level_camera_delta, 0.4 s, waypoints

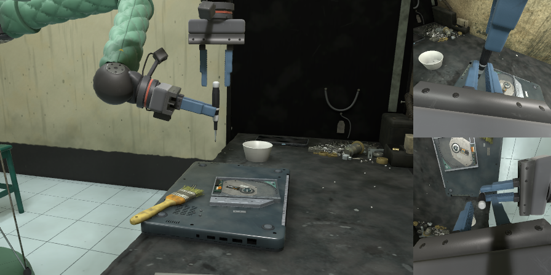R 19 66 772, 0 100 0, -100 0 1, 36. L 8 130 775, 96 26 -1, -1 0 -100, 14. Camera 292, 0 24 97, 100 0 0

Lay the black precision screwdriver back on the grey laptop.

R467464459500500500500 L501500499484494506486
